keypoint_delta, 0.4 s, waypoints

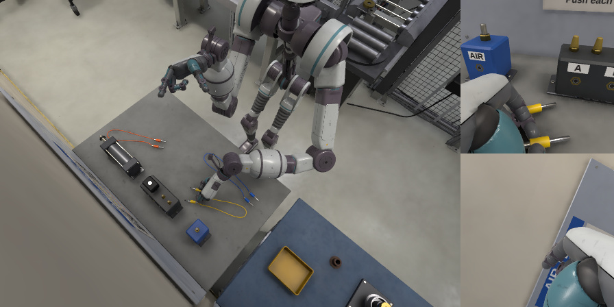R -121 664 546, 9 -10 -99, -99 11 -10, 85, tips 21 -14 152, 22 129 153, 8 55 93. L -99 1262 398, -51 85 12, 24 0 97, 0, tips 26 -41 132, 27 -69 135, 9 -55 79. Base. Camera 2110, 4 90 44, 100 -5 0

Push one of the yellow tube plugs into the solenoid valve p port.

R499501499496500499505499500t500500500i500500500m500500500 L499495500499500495501500504t499492497i501507497m500500500 B500500500
